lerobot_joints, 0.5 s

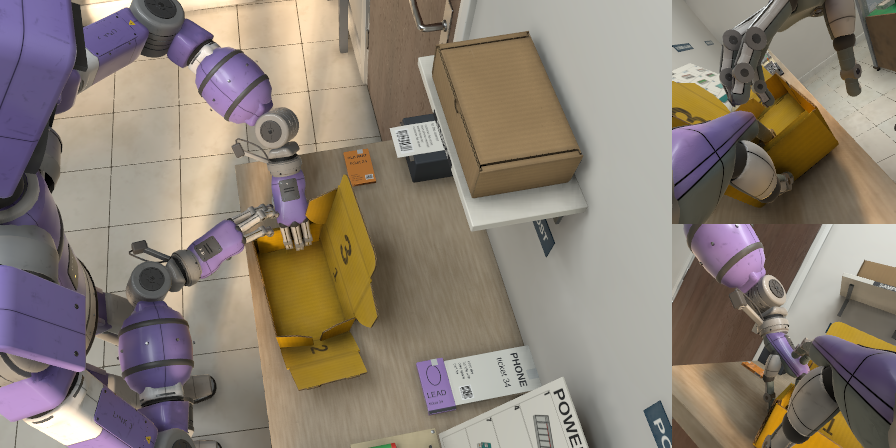R joints 37 27 -88 126 -43 -67 81, 310 93 87, 47 36 -81, 77 29 57, 96, tips 15 -10 124, 21 124 113, 4 125 114, -13 90 121. L joints 75 53 -93 97 -68 38 113, 395 116 28, 1 -12 -99, -4 99 -12, 10, tips 16 -46 121, 21 -71 125, 4 -71 124, -12 -70 121. Torso joints 511. Base. Camera 392 -522 1214, 7 47 -88, 98 -18 -2
{"right_j1.pos": 37.0, "right_j2.pos": 27.3, "right_j3.pos": -88.1, "right_j4.pos": 125.6, "right_j5.pos": -43.0, "right_j6.pos": -67.3, "right_j7.pos": 81.5, "right_grip.pos": 100, "right_thumb_x.pos": 15.0, "right_thumb_y.pos": -9.6, "right_thumb_z.pos": 123.8, "right_index_x.pos": 20.8, "right_index_y.pos": 123.9, "right_index_z.pos": 112.6, "right_middle_x.pos": 3.7, "right_middle_y.pos": 124.6, "right_middle_z.pos": 113.8, "right_ring_x.pos": -12.9, "right_ring_y.pos": 90.4, "right_ring_z.pos": 121.5, "left_j1.pos": 75.2, "left_j2.pos": 53.0, "left_j3.pos": -93.3, "left_j4.pos": 97.4, "left_j5.pos": -68.2, "left_j6.pos": 37.9, "left_j7.pos": 113.4, "left_grip.pos": 10, "left_thumb_x.pos": 15.6, "left_thumb_y.pos": -45.8, "left_thumb_z.pos": 121.2, "left_index_x.pos": 21.5, "left_index_y.pos": -70.8, "left_index_z.pos": 124.9, "left_middle_x.pos": 4.0, "left_middle_y.pos": -70.7, "left_middle_z.pos": 123.6, "left_ring_x.pos": -12.2, "left_ring_y.pos": -69.7, "left_ring_z.pos": 120.7, "t1.pos": 511.2, "forward.pos": 0.0, "left.pos": 0.0, "turn_left.pos": 0.0}

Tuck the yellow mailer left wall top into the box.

{"right_j1.pos": 38.0, "right_j2.pos": 27.3, "right_j3.pos": -86.9, "right_j4.pos": 123.5, "right_j5.pos": -41.5, "right_j6.pos": -65.2, "right_j7.pos": 82.2, "right_grip.pos": 96, "right_thumb_x.pos": 15.1, "right_thumb_y.pos": -5.8, "right_thumb_z.pos": 124.6, "right_index_x.pos": 20.7, "right_index_y.pos": 98.2, "right_index_z.pos": 125.3, "right_middle_x.pos": 4.0, "right_middle_y.pos": 102.2, "right_middle_z.pos": 125.2, "right_ring_x.pos": -12.9, "right_ring_y.pos": 72.7, "right_ring_z.pos": 121.7, "left_j1.pos": 75.3, "left_j2.pos": 52.9, "left_j3.pos": -93.3, "left_j4.pos": 97.2, "left_j5.pos": -68.1, "left_j6.pos": 38.0, "left_j7.pos": 113.4, "left_grip.pos": 1, "left_thumb_x.pos": 18.5, "left_thumb_y.pos": -68.1, "left_thumb_z.pos": 109.5, "left_index_x.pos": 20.5, "left_index_y.pos": -52.7, "left_index_z.pos": 119.3, "left_middle_x.pos": 4.1, "left_middle_y.pos": -64.1, "left_middle_z.pos": 122.0, "left_ring_x.pos": -12.2, "left_ring_y.pos": -66.2, "left_ring_z.pos": 120.7, "t1.pos": 511.2, "forward.pos": -0.1, "left.pos": 0.0, "turn_left.pos": 0.0}
